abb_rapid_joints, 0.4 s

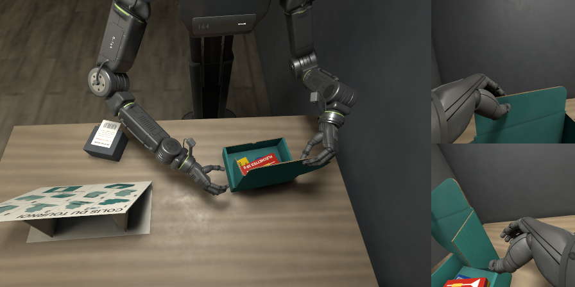R joints 28 38 -55 87 108 -13 5, 536 -56 152, 0 90 -44, 100 3 7, 48, tips 13 9 105, 18 70 105, 3 70 105, -10 69 102, -23 72 92. L joints 12 22 -2 114 46 -54 27, 558 160 295, 32 -67 -67, -93 -11 -34, 0, tips 13 -34 103, 17 -47 104, 3 -44 105, -10 -42 103, -23 -44 92. Torso joints 850. Base. Camera 718 -141 829, -41 11 -90, 16 99 4
T_ROB_R: MoveAbsJ [28.3,38.2,-55.1,87.0,108.3,-12.9,4.9], vmax, fine, tool0;
T_ROB_R: g_MoveTo 48.3;
T_ROB_R: Set_thumb [12.6,8.8,104.5];
T_ROB_R: Set_index [17.8,69.7,105.1];
T_ROB_R: Set_middle [3.0,69.6,105.5];
T_ROB_R: Set_ring [-10.2,69.5,102.2];
T_ROB_R: Set_little [-23.3,71.9,91.8];
T_ROB_L: MoveAbsJ [11.5,21.7,-2.4,114.4,46.3,-54.4,26.8], vmax, fine, tool0;
T_ROB_L: g_MoveTo 0.0;
T_ROB_L: Set_thumb [13.2,-33.7,103.2];
T_ROB_L: Set_index [16.9,-47.2,104.2];
T_ROB_L: Set_middle [3.0,-43.5,105.4];
T_ROB_L: Set_ring [-10.4,-41.9,102.8];
T_ROB_L: Set_little [-23.3,-43.6,91.8];
Set_torso [850.2];
Set_base [0.0,0.0,0.0];

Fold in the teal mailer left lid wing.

T_ROB_R: g_MoveTo 47.9;
T_ROB_R: Set_thumb [12.8,8.2,104.6];
T_ROB_R: Set_index [17.9,69.7,105.1];
T_ROB_R: Set_middle [3.4,70.2,105.4];
T_ROB_R: Set_ring [-10.2,69.7,102.3];
T_ROB_R: Set_little [-22.9,71.5,91.8];
T_ROB_L: MoveAbsJ [11.5,21.7,-2.4,114.4,46.0,-54.5,26.9], vmax, fine, tool0;
T_ROB_L: g_MoveTo 9.9;
T_ROB_L: Set_thumb [13.3,-26.8,103.2];
T_ROB_L: Set_index [16.9,-54.4,104.3];
T_ROB_L: Set_middle [3.0,-51.8,104.6];
T_ROB_L: Set_ring [-10.3,-50.4,102.5];
T_ROB_L: Set_little [-24.3,-52.1,91.8];
Set_base [0.0,-0.1,0.0];
